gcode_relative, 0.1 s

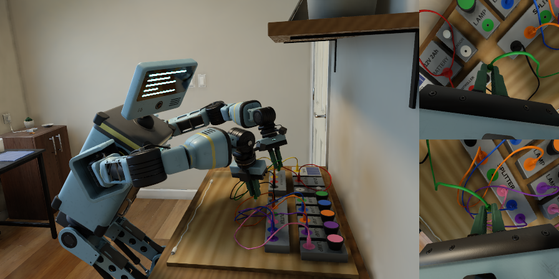R 600 -226 157, 18 25 -95, 92 -38 8, 11. L 681 47 161, 25 -21 -94, -86 -50 -12, 10. Base. Camera 663 -1324 631, -18 95 -25, 98 17 -6

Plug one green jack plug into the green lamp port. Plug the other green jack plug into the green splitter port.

T1 G91 G1 X10.7 Y10.6 Z0.0 A3.6 B-1.3 C-1.1 S0.0
T2 G91 G1 X15.4 Y-13.9 Z0.4 A-3.7 B-1.3 C1.4 S0.0
